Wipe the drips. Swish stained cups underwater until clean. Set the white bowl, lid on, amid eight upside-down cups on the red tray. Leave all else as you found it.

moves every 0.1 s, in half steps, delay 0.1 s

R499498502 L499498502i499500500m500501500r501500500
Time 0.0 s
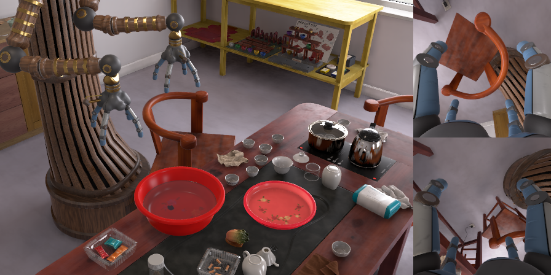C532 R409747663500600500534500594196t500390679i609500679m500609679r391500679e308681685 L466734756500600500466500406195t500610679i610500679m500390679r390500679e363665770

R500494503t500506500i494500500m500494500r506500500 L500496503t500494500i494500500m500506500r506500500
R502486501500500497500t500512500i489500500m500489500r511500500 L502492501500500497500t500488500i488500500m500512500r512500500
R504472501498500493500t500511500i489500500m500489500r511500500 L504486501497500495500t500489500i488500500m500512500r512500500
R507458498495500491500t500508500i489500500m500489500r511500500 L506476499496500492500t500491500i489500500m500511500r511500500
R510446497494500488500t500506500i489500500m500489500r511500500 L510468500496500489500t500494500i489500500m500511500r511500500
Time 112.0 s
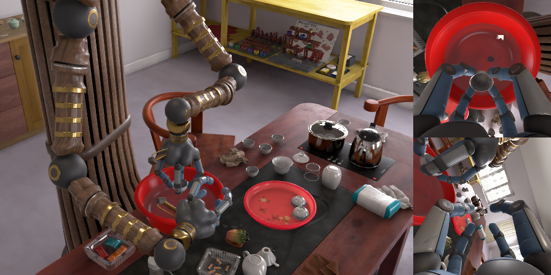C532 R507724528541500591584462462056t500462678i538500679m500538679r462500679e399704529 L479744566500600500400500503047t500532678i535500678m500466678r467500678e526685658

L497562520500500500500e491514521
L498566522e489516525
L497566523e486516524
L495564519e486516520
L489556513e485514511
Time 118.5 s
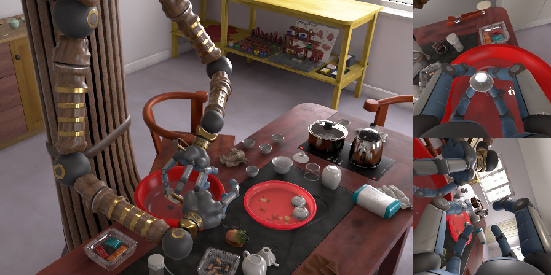C532 R512724538541500591584462462072t500454678i546500679m500546679r455500679e400707535 L477748558457563435410462523047t500532678i535500678m500466678r467500678e514696705

L512458509466496517500
L515458510467494514500
L516460512468494513500
L517460513467494512500
L520462514466492513500
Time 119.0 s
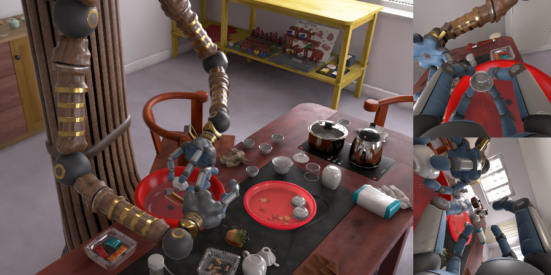C532 R512724538541500591584462462072t500454678i546500679m500546679r455500679e400707535 L481736559454534418414458531047t500532678i535500678m500466678r467500678e510695719

L521462516465492511500
L520462514466494510500
L524466509472496507500
L525474504478496506500
L530484499486498503500
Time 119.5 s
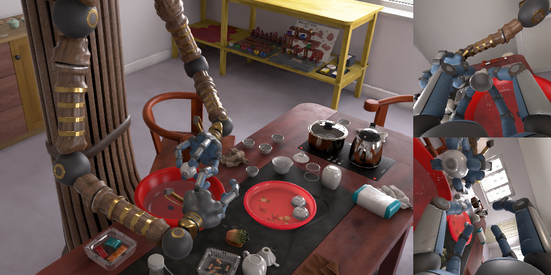C532 R512724538541500591584461462072t500454678i546500679m500546679r455500679e400707535 L488725562458505409415461537047t500532678i535500678m500466678r467500678e490703725

L534492495
L542496492498500501500
L550498490
L563500485
L574498481
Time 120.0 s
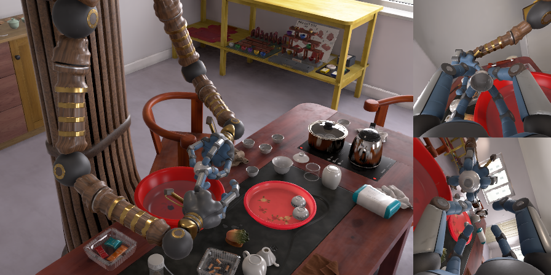C532 R512724538541500591584462462072t500454678i546500679m500546679r455500679e400707535 L500724560459500409416461538047t500532678i535500678m500466678r467500678e487705719

L576498480
L570498481
L552498486
L533498493
L515498498
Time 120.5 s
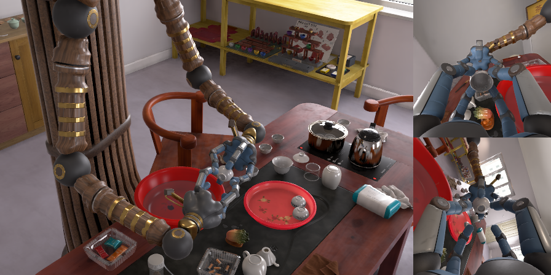C532 R512724538541500591584462462072t500454678i546500679m500546679r455500679e400707535 L518724555458501409416461538047t500532678i535500678m500466678r467500678e493707707

hold
hold
hold
R504498511i499500500m500499500r501500500
R508498523t500503499i495500498m500495498r506500498
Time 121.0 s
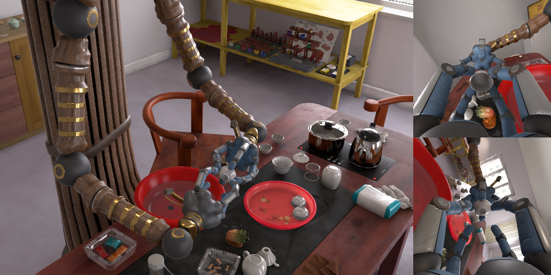C532 R512724538541500591584462462072t500454678i546500679m500546679r455500679e400707535 L519724554459501409416461538047t500532678i535500678m500466678r467500678e493706706

R514498536t500501500i498500500m500498500r502500500
R519498542i498500500m500498500r502500500
R520498544t500503499i495500499m500495499r505500499
R516498539t500499500i501500500m500501500r500499500e504506516
R510498529t500502500i496500499m500496499r504500499
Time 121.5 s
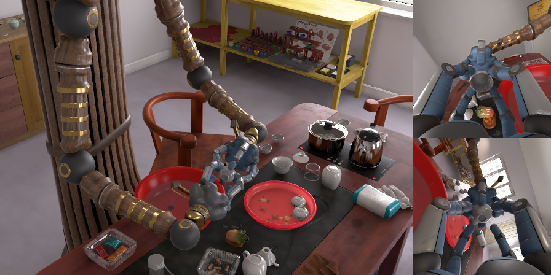C532 R517724548541500591584462462064t500457678i541500678m500541678r460500678e402709541 L519724554459501409416461538047t500532678i535500678m500466678r467500678e493706706

R504498516t500500501i502500501m500502501r497500501
R500498509i499500500m500499500r501500500
Ri502500501m500502501r497500501
R499498503i502500501
hold
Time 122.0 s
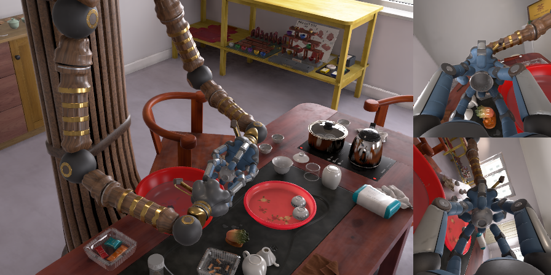C532 R518724551541500591584462462065t500457679i541500678m500541678r459500678e402710543 L519724554459501409416461538047t500532678i535500678m500466678r467500678e493707706

Rt500502500i498500500m500498500r502500500
R497498502501500502500t500504500i495500500m500496500r505500500
Rt500504500m500496500
Rt500504500i495500500m500496500r505500500
R499500503t500504500i495500500m500496500r505500500
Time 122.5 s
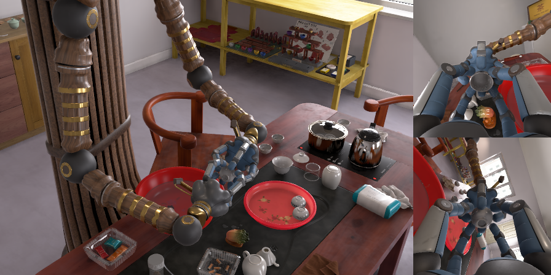C532 R518723551541500591584462462058t500461679i538500679m500539679r462500679e402710543 L519724554459501409416461538047t500532678i535500678m500466678r467500678e493707706

R499500503499500498500t500504500i495500500m500496500r505500500
Rt500504500i495500500m500496500r505500500
Rt500504500i499500500m500496500r501500500
Rt500504500m500499500
Rt500501499i495500498m500497499r505500498
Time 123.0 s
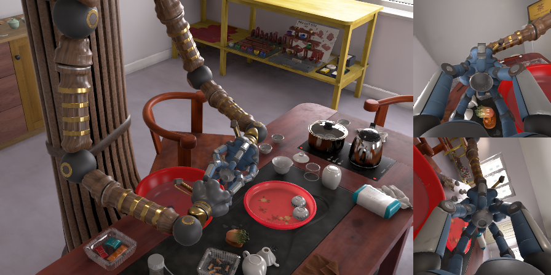C532 R518724551541500591584462462049t500466679i534500679m500534679r466500679e402710543 L519724554459501409416461538047t500532678i535500678m500466678r467500678e493707706

Rt500504498i490500496m500492497r510500496 Lt500497499i495500498m500505498r505500498
L499498503499500498500t500499500i498500500m500502500r502500500
L499500503498500497500t500501500i501500500m500499500r499500500
Rt500504498r508500497 Lt500501500i501500500m500499500r499500500
L499498503t500502500i502500500m500498500r498500500
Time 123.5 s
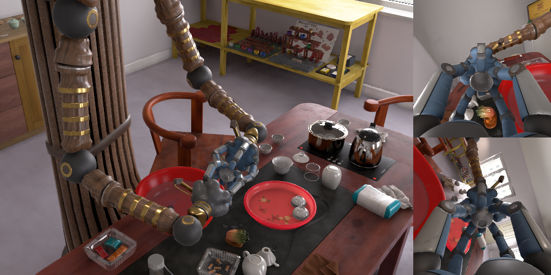C532 R518724551541500591584462462047t500466679i533500679m500533679r467500679e402710543 L519724554459500409415463538049t500533679i536500679m500465679r465500679e493707706

R496498498 L500498509501500502500t500502500i502500500m500497500r498500500
R493498492 L504498516t500506500i506500500m500494500r494500500e508496509
R491498484 L510500526t500510500i510500500m500491500r491500500e508494518
R491500480496502500500 L515502538502500496500t500509500i508500500r492500500
R496506481488504500500 L519506554506498490500i504500500
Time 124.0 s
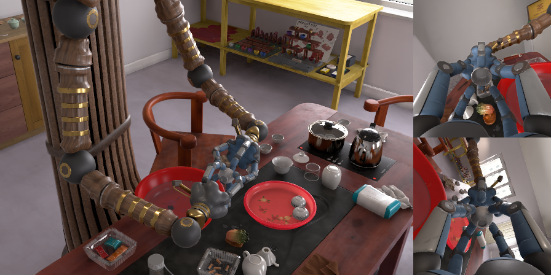C532 R517724548541500591584462462047t500467678i533500679m500533679r467500679e402710542 L521724558459501409415462537065t500542679i544500679m500458679r458500679e494706708

R505510488484504500500 L523510565510498481500r497500500
R517516502477506499500 L527514572513498474500
R526520513470508501500 L529520575516496472500e522464575
R531522519466510501500 L528522578518494471500
R532522521464510502500e495502512 L529522580520492470500
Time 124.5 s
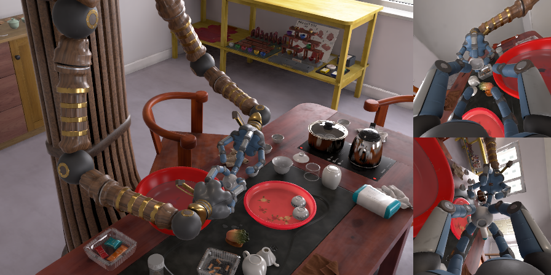C532 R521729547546519587582454466047t500467678i533500679m500533679r467500679e401709541 L529729576465520408408477530071t500545679i546500679m500455679r454500679e496700725

R534522520465510504500e496502509 L528522578522490469500
R533524518466512505500e499502510 L527522576523490471500
R531524519467510507500e500502509 L527522576522488474500
R531522519466510508500e504502502 L527522576524486477500
R534522520466508510500 L525522576527486478500
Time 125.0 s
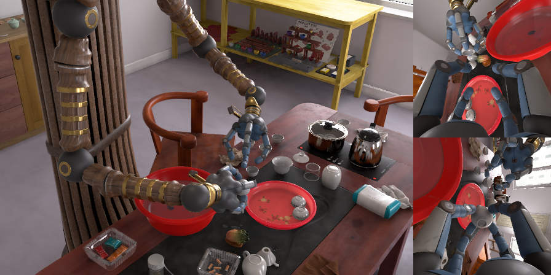C532 R531737552551547572582449475047t500467678i533500679m500533679r467500679e400710544 L538737598484545412402498517071t500545679i546500679m500455679r454500679e498687747

R534524520467508512500 L525520576529484481500e496458550
R533524518467506514500 L526520575529484486500e488472539
R531524519468504516500 L528522574531484489500e485482529
R531522519470502517500 L526522570533484493500
R530522517472502516500 L527520568532484496500
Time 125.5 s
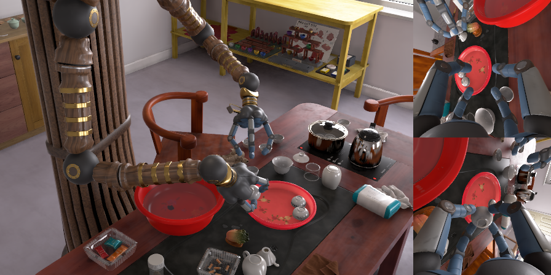C532 R541745557546572551588454486047t500467678i533500679m500533679r467500679e405709540 L546744619504568427400509503071t500545679i546500679m500455679r454500679e495677760

R530522515472500516500e555474448 L526522566531486498500
R530522515475498517500e567466439 L524520562531488501500
R530522517476496518500 L524520562532488505500
R530522517476494518500i492501497m500493497 L524520562531488505500
R532522516476494518500 L525520564532490507500
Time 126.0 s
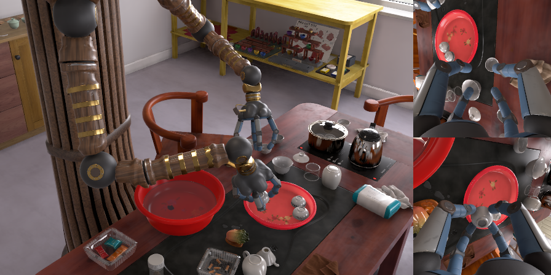C532 R549752560531589532595468498047t500467678i533500679m500533679r467500679e422702526 L554750638511586451401509493071t500545679i546500679m500455679r454500679e496674763

R532522516476492518500 L527520568534492508500
R533522518477490520500 L529520567534492508500
R533524518477490520500 L530522568535492510500
R533524518476488518500 L527522568536494511500e563472480
R529520515478488517500 L526520561534496511500e562472479
